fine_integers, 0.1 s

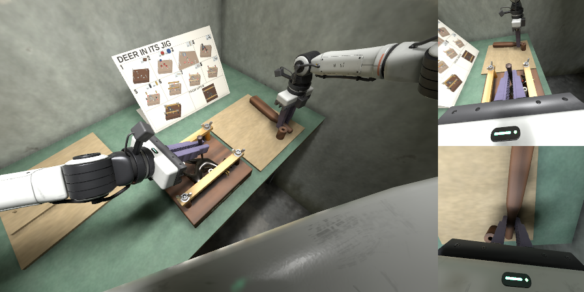R 542 -429 24, 0 0 -100, 24 -97 0, 22. L 424 -63 167, 40 -75 -52, -88 -47 0, 9. Base. Head -18 53. Camera 140 -23 549, 57 -18 -80, -30 -95 0
54197,-42890,2433,31157,3809,3,2236,42418,-6333,16700,20350,-12261,11420,918,0,0,0,-3091,9287

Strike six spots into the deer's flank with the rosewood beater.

54198,-42890,3733,31151,3845,-4,18,42396,-6333,16693,20346,-12260,11423,0,0,-4,-4,-3084,9289
